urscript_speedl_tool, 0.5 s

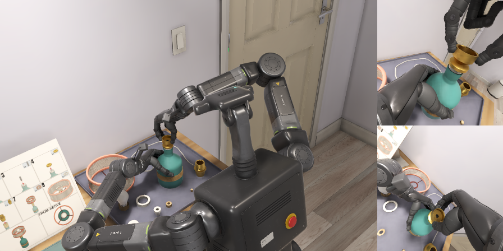R -114 947 1249, -1 100 -1, -79 0 62, 31, tips 14 20 125, 24 65 126, 6 67 125, -10 41 57, -21 40 52. L -112 1075 1254, 80 57 15, 18 1 -98, 96, tips 15 12 122, 21 -103 125, 4 -96 125, -13 -95 122, -28 -97 106. Base. Camera 1910, -2 58 81, 100 3 0

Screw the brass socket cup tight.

speedl(in_tool([0.001, 0.000, 0.005, 0.00, 0.00, 0.28]), a=5) # right
rq_move(212) # right
set_thumb([0.007, 0.001, -0.001]) # right
set_index([0.000, 0.000, 0.000]) # right
set_middle([0.000, 0.000, 0.000]) # right
set_ring([-0.002, 0.001, -0.001]) # right
set_little([-0.001, 0.002, -0.002]) # right
speedl(in_tool([0.000, 0.000, 0.000, 0.00, 0.00, 0.00]), a=5) # left
rq_move(38) # left
set_thumb([0.000, 0.000, 0.000]) # left
set_index([0.000, 0.000, 0.000]) # left
set_middle([0.000, 0.000, 0.000]) # left
set_ring([0.000, 0.000, 0.000]) # left
set_little([0.000, 0.000, 0.000]) # left
set_base([0.000, 0.000, 0.000])
